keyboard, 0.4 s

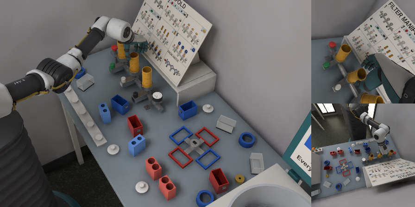R -94 1007 1199, 0 100 0, 50 0 87, 48, tips 15 15 124, 21 78 125, 4 78 125, -12 79 122, -28 81 110. Base. Camera 1186, 0 74 67, 100 0 0

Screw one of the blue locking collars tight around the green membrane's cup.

> d29 r32 s65 e8
